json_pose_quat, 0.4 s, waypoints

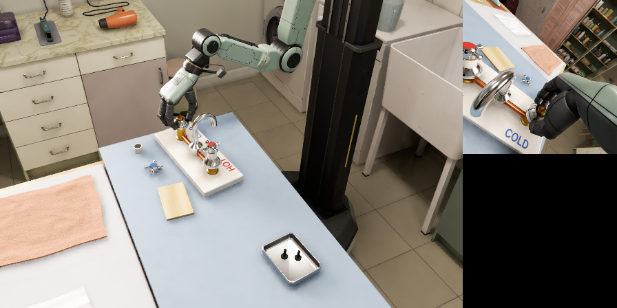R 597 68 96, 0 0 -100, 99 13 0, 41, tips 19 25 149, 31 84 150, 8 86 150, -14 52 67. Base. Camera 1003 1190 957, -36 -67 -65, -88 47 0
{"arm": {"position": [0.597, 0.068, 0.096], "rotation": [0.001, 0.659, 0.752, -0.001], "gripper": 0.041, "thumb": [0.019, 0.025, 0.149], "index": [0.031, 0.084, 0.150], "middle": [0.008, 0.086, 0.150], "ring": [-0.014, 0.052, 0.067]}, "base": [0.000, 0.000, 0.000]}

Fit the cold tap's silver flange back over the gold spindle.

{"arm": {"position": [0.597, 0.068, 0.087], "rotation": [-0.001, 0.659, 0.752, 0.001], "gripper": 0.027, "thumb": [0.021, 0.040, 0.146], "index": [0.030, 0.077, 0.148], "middle": [0.008, 0.079, 0.148], "ring": [-0.014, 0.051, 0.068]}, "base": [0.000, 0.000, 0.001]}
